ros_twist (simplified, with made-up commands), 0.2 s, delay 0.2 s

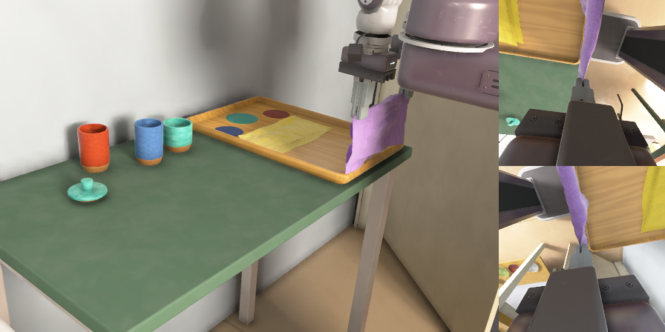R 239 -163 165, 0 1 -100, 100 -2 0, 2. L 242 48 165, 2 0 -100, -100 3 -2, 2. Base. Camera -194 955 480, 56 -72 -41, -77 -63 6

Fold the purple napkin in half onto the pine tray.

right_twist: {linear: {x: 0.077, y: -0.030, z: -0.099}, angular: {x: -0.01, y: -0.02, z: 0.04}}
right_gripper: {position: 0.002}
left_twist: {linear: {x: 0.073, y: -0.033, z: -0.100}, angular: {x: 0.03, y: -0.01, z: 0.03}}
left_gripper: {position: 0.003}
cmd_vel: {linear: {x: 0.000, y: 0.000}, angular: {z: 0.00}}
